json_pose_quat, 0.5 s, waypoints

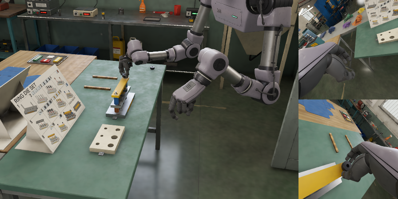R 444 -433 159, 0 -1 -100, 18 -98 1, 37, tips 15 21 124, 23 73 125, 5 73 125, -12 42 57, -28 39 52. L 439 311 314, -1 0 -100, -100 0 1, 36, tips 15 -21 124, 23 -72 125, 5 -72 126, -11 -40 66, -27 -37 59. Base. Camera 873 1113 869, -31 -82 -48, -94 35 2
{"right": {"position": [0.444, -0.433, 0.159], "rotation": [0.004, 0.996, 0.090, -0.002], "gripper": 0.037, "thumb": [0.015, 0.021, 0.124], "index": [0.023, 0.073, 0.125], "middle": [0.005, 0.073, 0.125], "ring": [-0.012, 0.042, 0.057], "little": [-0.028, 0.039, 0.052]}, "left": {"position": [0.439, 0.311, 0.314], "rotation": [0.001, 0.708, -0.707, -0.002], "gripper": 0.036, "thumb": [0.015, -0.021, 0.124], "index": [0.023, -0.072, 0.125], "middle": [0.005, -0.072, 0.126], "ring": [-0.011, -0.040, 0.066], "little": [-0.027, -0.037, 0.059]}, "base": [0.000, 0.000, 0.000]}

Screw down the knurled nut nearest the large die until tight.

{"right": {"position": [0.442, -0.432, 0.158], "rotation": [0.003, 0.803, 0.596, -0.001], "gripper": 0.039, "thumb": [0.015, 0.019, 0.124], "index": [0.023, 0.074, 0.125], "middle": [0.005, 0.074, 0.125], "ring": [-0.012, 0.040, 0.066], "little": [-0.027, 0.038, 0.059]}, "left": {"rotation": [0.001, 0.708, -0.706, -0.002]}}
